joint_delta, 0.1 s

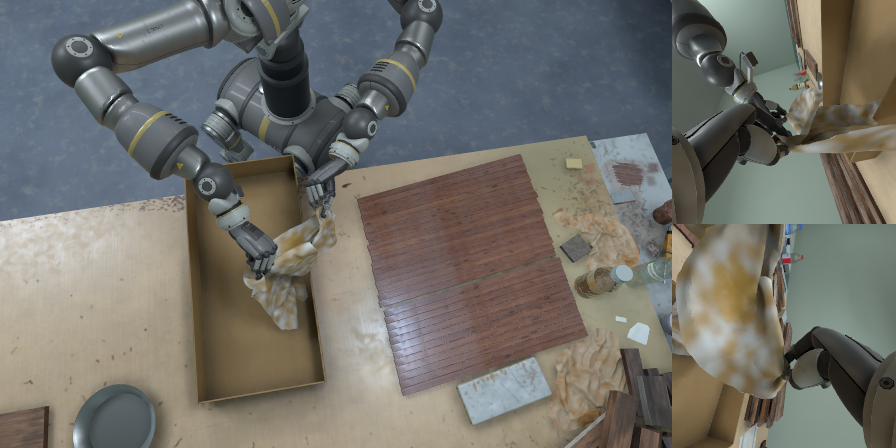R joints 58 116 -61 114 44 -24 16, 474 -603 246, 30 -63 -72, 95 29 14, 0, tips 5 44 100, 16 42 104, 5 38 52, -9 37 46, -18 36 43. L joints 94 -17 -92 70 52 -9 -34, 504 -425 244, 63 -68 -38, 64 73 -24, 0, tips 8 -42 101, 20 -40 103, 6 -38 53, -9 -36 47, -19 -35 43. Torso joints 235. Camera 705 -681 1123, -18 27 -95, 81 58 1

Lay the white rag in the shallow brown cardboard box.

R511537446534488514523500t509508498i501490495m500500500r500499500l500500500 L474506497534480482498500t506493497i497509495m500500500r500501501l500500500
